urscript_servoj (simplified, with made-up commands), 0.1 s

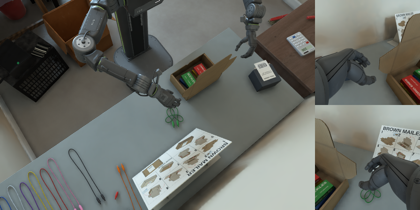R joints 101 52 -105 83 115 -36 25, 638 -192 959, -4 58 -81, 99 11 4, 36, tips 13 16 105, 18 63 105, 3 65 105, -10 62 103, -23 64 92. L joints 96 58 -96 85 110 -40 27, 628 229 958, -1 -59 -81, -100 6 -4, 35, tips 13 -16 105, 17 -63 105, 3 -65 105, -10 -63 102, -23 -64 92. Torso joints 621. Base. Camera 908 -492 1939, -27 20 -94, 56 83 1
right: servoj([1.7656, 0.9035, -1.8279, 1.4409, 2.0157, -0.6263, 0.4393])
right: rq_move(141)
right: set_thumb([0.013, 0.016, 0.105])
right: set_index([0.018, 0.063, 0.105])
right: set_middle([0.003, 0.065, 0.105])
right: set_ring([-0.010, 0.062, 0.103])
right: set_little([-0.023, 0.064, 0.092])
left: servoj([1.6679, 1.0089, -1.6751, 1.4820, 1.9150, -0.6905, 0.4699])
left: rq_move(144)
left: set_thumb([0.013, -0.016, 0.105])
left: set_index([0.017, -0.063, 0.105])
left: set_middle([0.003, -0.065, 0.105])
left: set_ring([-0.010, -0.063, 0.102])
left: set_little([-0.023, -0.064, 0.092])
set_torso([0.621])
set_base([0.000, 0.000, 0.0000])

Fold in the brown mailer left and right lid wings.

right: servoj([1.7415, 0.8675, -1.8287, 1.4116, 2.0383, -0.5679, 0.5500])
right: rq_move(151)
right: set_thumb([0.013, 0.019, 0.104])
right: set_index([0.018, 0.061, 0.105])
right: set_middle([0.004, 0.063, 0.105])
right: set_ring([-0.010, 0.061, 0.103])
right: set_little([-0.023, 0.063, 0.092])
left: servoj([1.6608, 0.9738, -1.6966, 1.4629, 1.9211, -0.6249, 0.6027])
left: rq_move(163)
left: set_thumb([0.013, -0.020, 0.104])
left: set_index([0.017, -0.060, 0.105])
left: set_middle([0.003, -0.062, 0.105])
left: set_ring([-0.010, -0.061, 0.102])
left: set_little([-0.023, -0.063, 0.092])
set_torso([0.623])
